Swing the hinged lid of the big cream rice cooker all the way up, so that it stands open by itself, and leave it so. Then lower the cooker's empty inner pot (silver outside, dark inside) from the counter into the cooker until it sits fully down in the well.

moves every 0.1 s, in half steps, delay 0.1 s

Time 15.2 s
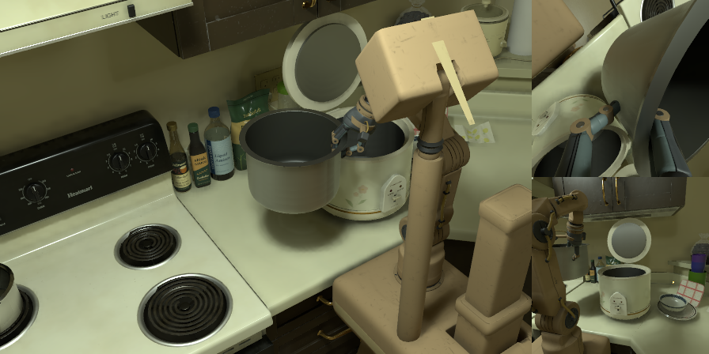C536 R529702544454589504412454508000t500494621i510506622m490507623e577680502

R555464541500554504500
R559482557501558503500
R561492570501560503500
R563498580501560503500
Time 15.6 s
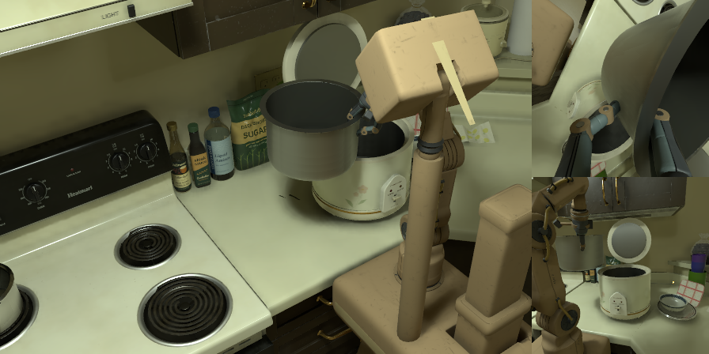C536 R540693552458588522422453540000t500494621i510506622m490507623e575680503

R562500581502560501500
R560500580502558501500
R557500574502552501500
R543500557504540500500
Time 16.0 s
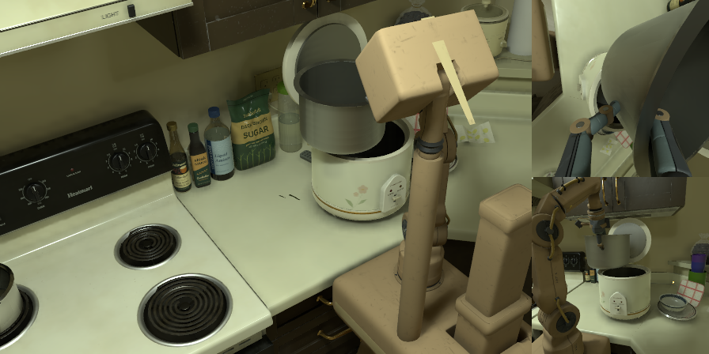C536 R555694571473588538450453573000t500494621i510506622m490507623e573680512

R528498539504528500500
R514496520t500520488m500485492
R505496507
hold
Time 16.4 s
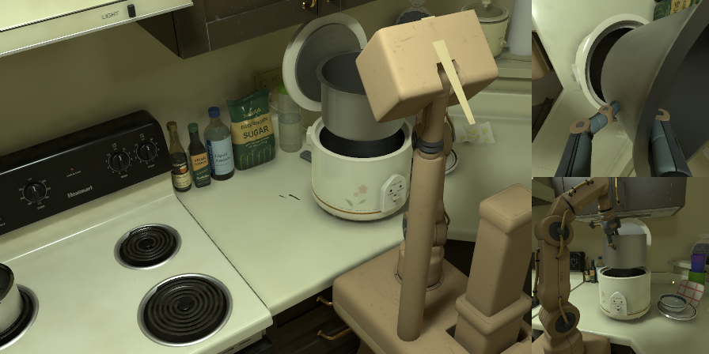C536 R561694578480588542463453580000t500494621i510506623m490507623e573680515

hold
R504504500502496501500
R507516500500492500500
R506532501
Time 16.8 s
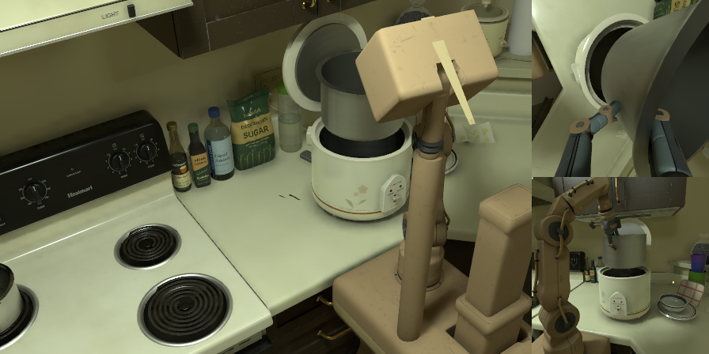C536 R561695578479588542462453580000t500494621i510506623m490507623e573680514

R502546501
R500552500
R500552500
R505548496497500498500
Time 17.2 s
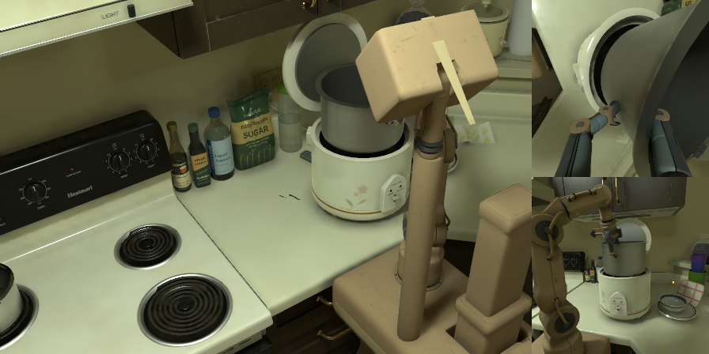C536 R561706577479589541460454579000t500494621i510506622m490507623e573680506

R508544491493500496500
R508532491490500494500
R507520492486500492500
R507514492485500494500
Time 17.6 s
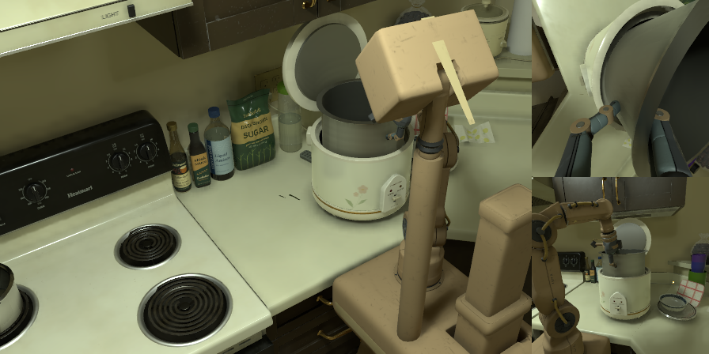C536 R562715576482592536458460581000t500495621i510507623m490508623e573680505

R507512492483500493500t500513493i500485493m500487494
R506512490486500492500t500504498i500494498m500495498
R507510488490500494500t500498501i500499500m500499500
R510512487489500496500t500497500i500500499m500500499
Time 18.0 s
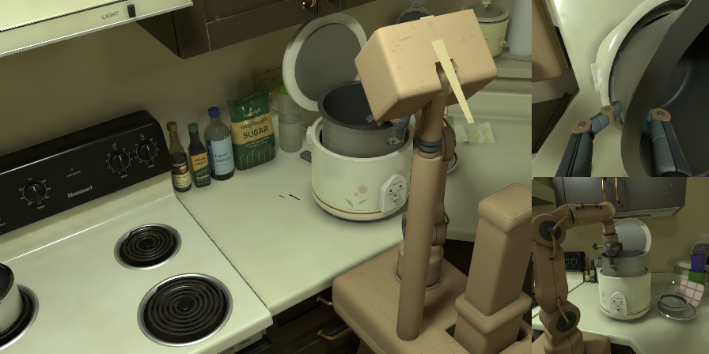C536 R563718575487596525456472585000t500497620i510509624m490510623e573680509

R510514487489500496500t500498501i500496499m500497499
R510518487488500493500t500498500i500495498m500495498
R509522484488500493500t500496500i500494497m500494497
R510528483489500496500t500489501i500498496m500498497
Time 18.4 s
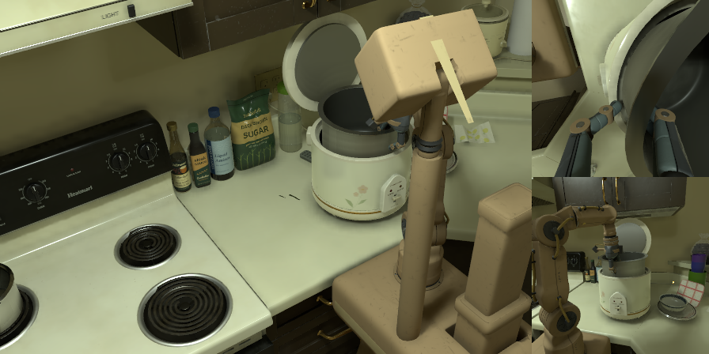C536 R564722573491598517455481587009t500495621i510518626m490519626e573680511

R510534483490500497500t500495501i500490495m500490496
R511538485493500496500t500491501i500492495m500492495
R509540489495500497500t500487501i500494495m500494495
R505538491t500482501i500500496m500500496
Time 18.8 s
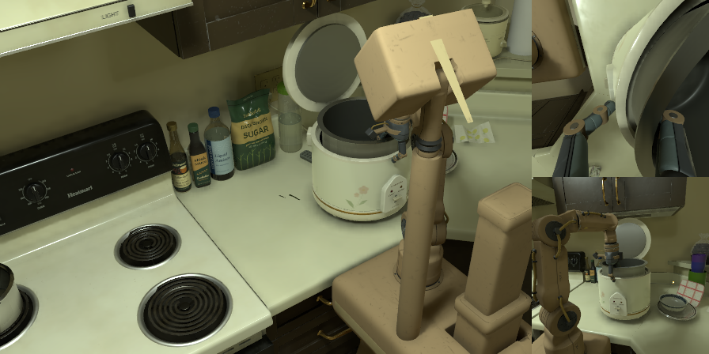C536 R565729571494599511454488588025t500487622i510525625m490526625e573680511

R504538493497502501500t500485500i500503496m500502496
R504532498m500502498
R502524501500500500500i500501499
R500522504m500499500
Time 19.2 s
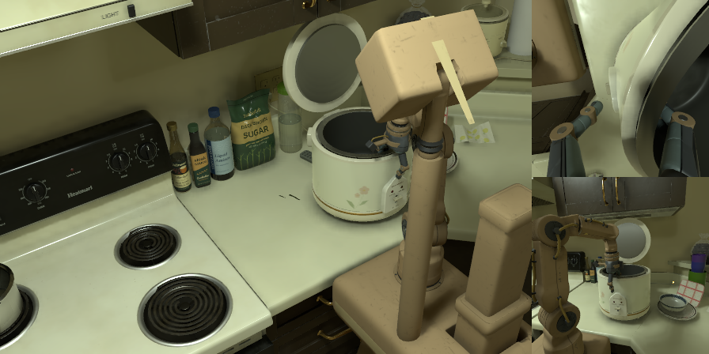C536 R565738570495599509455489588048t500469622i510531621m490532621e573680512

R499520506i500499501
R499516506m500498501
R498512508i500500502m500499501
R498508511m500500502
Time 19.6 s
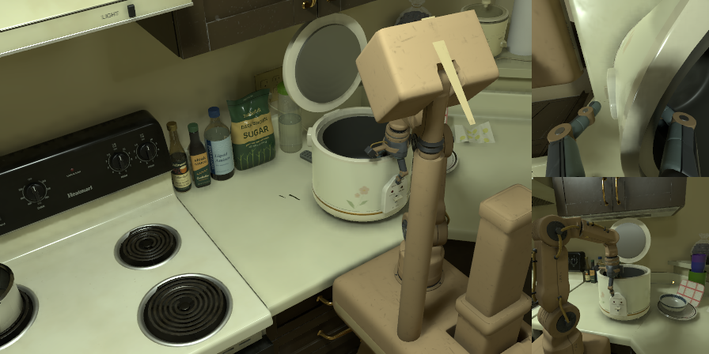C536 R565742571495599510454489588049t500468622i510531621m490532621e573680513

R498500511
R497484510
R497466510
R499454506
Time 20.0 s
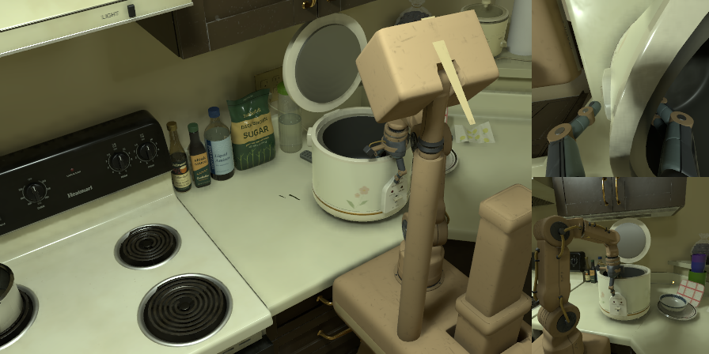C536 R564741572495599509454489588050t500468622i510531623m490532623e573680515

R501446503
R502448501
R504456498
R508472491
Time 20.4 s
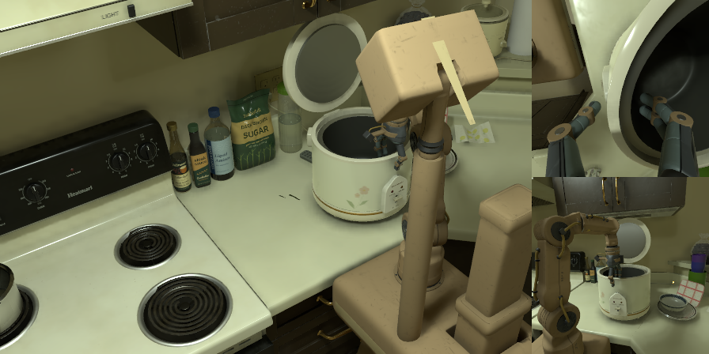C536 R564730573495599510454489588050t500468622i510531623m490532623e573680515

R511488485
R509504484
R507514488
R506518494
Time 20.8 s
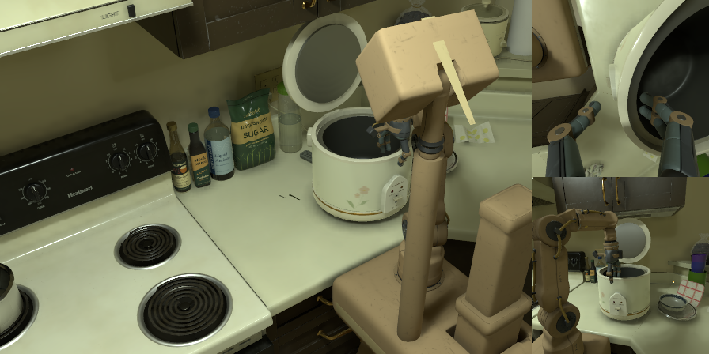C536 R565727570495599510454489588050t500468622i510531623m490532623e573680512

R503516499
R501512503
hold
Ri500499501
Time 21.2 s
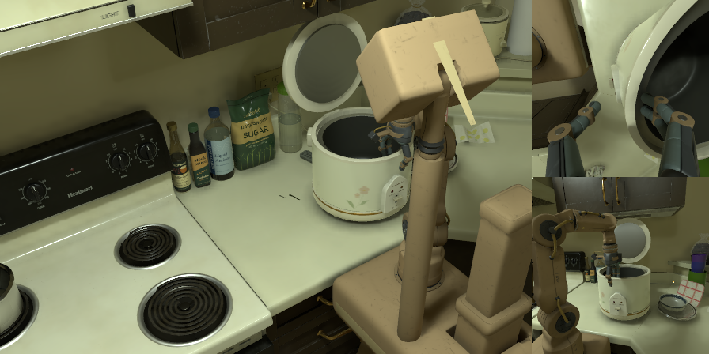C536 R566729568495599511454488588051t500468622i510532622m490533623e573679510

hold
R500508504
R500494507498500499500m500498501
R502476508502500501500t500497500i500503501m500502501
R503452502509500505500t500491500i500508500m500508500
R506436494517500510500t500497500i500502500m500502500
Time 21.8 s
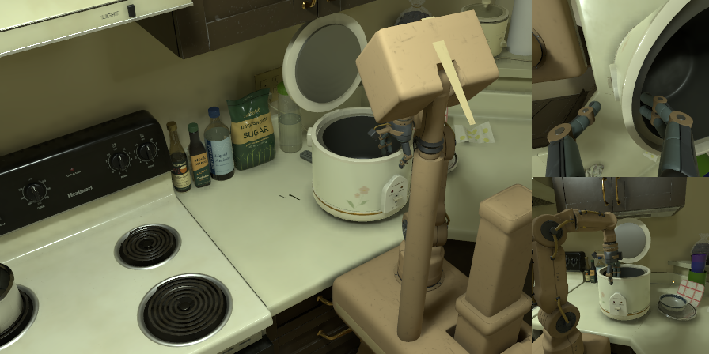C536 R566726569494599512455487588051t500467622i510532623m490532623e573680510

R506436490524500514500t500494500i500506499m500506499
R507444488527500513500t500491500i500509500m500509500
R508462491522500510500t500490500i500510500m500511500
R506478494512500507500
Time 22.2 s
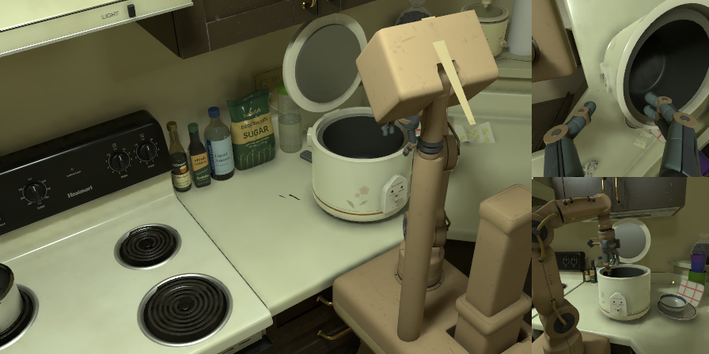C536 R567711566484594531457465583070t500457622i510541623m490541623e573680500

R503492499505500503500
hold
hold
hold
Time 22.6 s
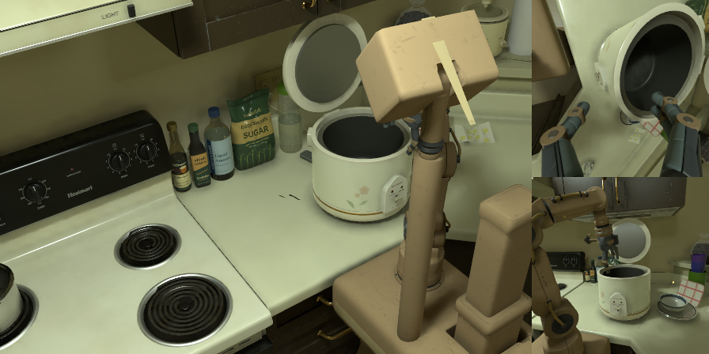C536 R568710566482592535458461582080t500453622i510546623m490547623e572681498

hold
hold
hold
R500502504
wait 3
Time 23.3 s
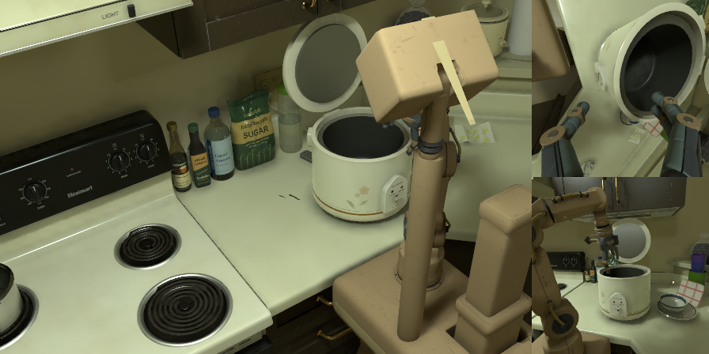C536 R567710566482592535458461582080t500453622i510546623m490547623e572681499

hold
hold
hold
hold
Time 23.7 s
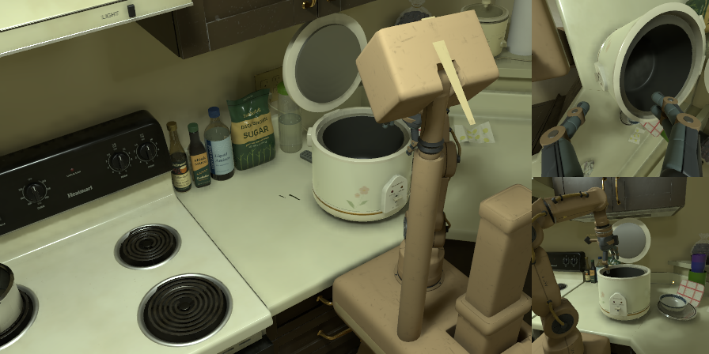C536 R567710566482592535458461582080t500453622i510546623m490547623e572681499

hold
hold
hold
hold
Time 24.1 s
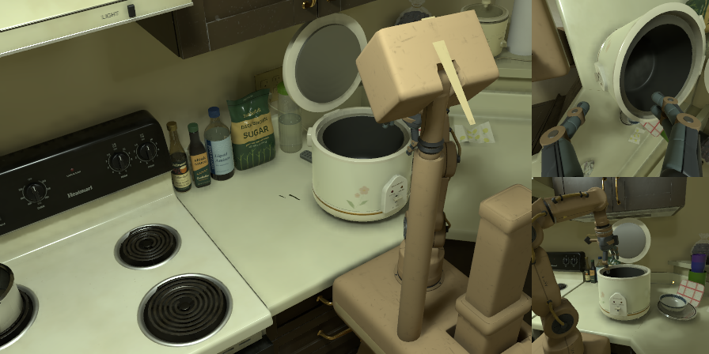C536 R567710566482592535458461582080t500453622i510546623m490547623e572681499

done
